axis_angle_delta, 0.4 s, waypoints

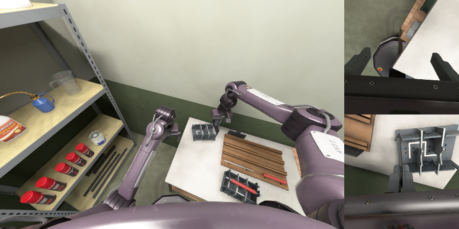R 570 -335 830, 1 0 -100, 5 100 0, 3. L 443 0 883, 0 0 -100, 0 -100 0, 110. Base. Camera 134 -8 1452, 65 -4 -76, -6 -100 0

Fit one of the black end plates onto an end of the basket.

right position: 0.0 0.0 -1.7; rotation: 0.10 0.78 -0.62 0.9; gripper: 0.0
left position: 0.0 0.0 0.0; rotation: -0.96 -0.27 0.05 0.1
base: 0.0 0.0 0.0
